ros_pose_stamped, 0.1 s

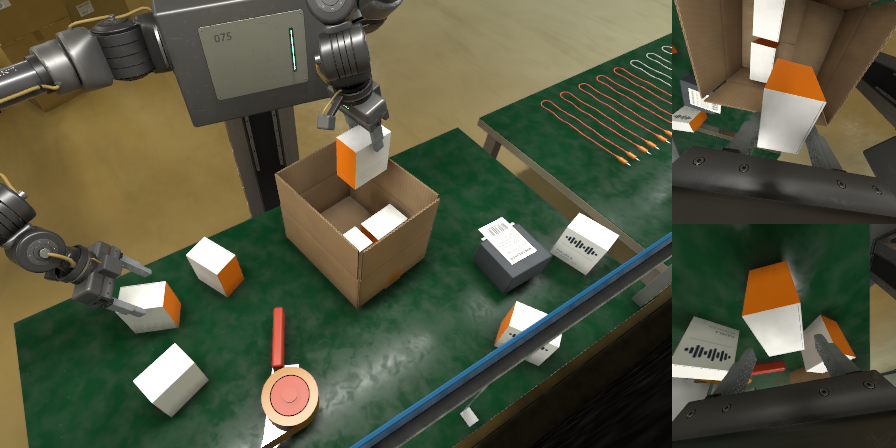R 454 -359 124, 9 49 -86, -98 18 0, 82. L 378 155 318, -9 26 -96, -94 -35 0, 59. Base. Camera 974 -107 875, -58 19 -79, 33 94 -2
right_pose: {position: {x: 0.4536, y: -0.3592, z: 0.1243}, orientation: {x: -0.619, y: 0.741, z: 0.167, w: 0.199}}
right_gripper: {position: 0.0818}
left_pose: {position: {x: 0.3775, y: 0.1547, z: 0.3182}, orientation: {x: -0.815, y: 0.563, z: 0.112, w: 0.080}}
left_gripper: {position: 0.0588}
base: {forward: 0.0000, left: 0.0000, turn_left: 0.000}

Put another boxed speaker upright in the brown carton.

right_pose: {position: {x: 0.4543, y: -0.3590, z: 0.1047}, orientation: {x: -0.615, y: 0.744, z: 0.166, w: 0.200}}
right_gripper: {position: 0.0812}
left_pose: {position: {x: 0.3780, y: 0.1527, z: 0.2632}, orientation: {x: -0.818, y: 0.559, z: 0.112, w: 0.079}}
left_gripper: {position: 0.0558}
